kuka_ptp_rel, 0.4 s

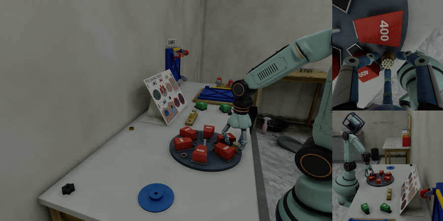R joints 30 -17 137 8 50 145, 228 -121 56, 0 0 -100, -100 0 0, 47, tips 0 -31 147, 27 15 146, -27 16 147. Torso joints 87. Base. Camera 267 672 499, 32 -88 -36, -94 -34 0

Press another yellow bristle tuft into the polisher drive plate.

PTP_REL {A1 1.57, A2 0.50, A3 -7.21, A4 -0.35, A5 6.88, A6 -0.57}
